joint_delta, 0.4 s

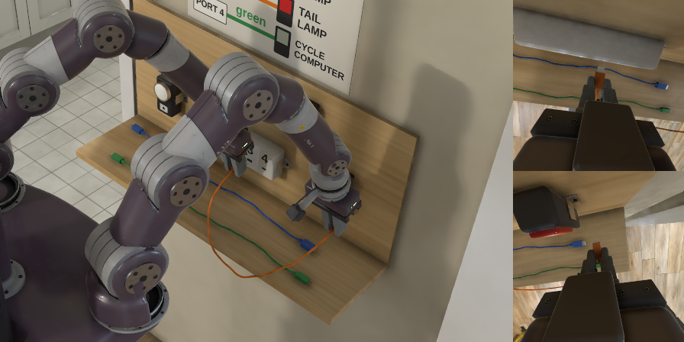R joints 16 29 6 108 12 21 -27, 497 -300 124, 29 -1 -96, 0 -100 1, 13. L joints -30 38 5 96 -21 26 48, 507 -31 108, 31 0 -95, 0 -100 0, 17. Torso joints 724. Base. Camera -520 -880 1225, 60 47 -65, 65 -76 6

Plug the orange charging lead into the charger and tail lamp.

R500500500500500500499487 L501504499495502502498483 B500500500
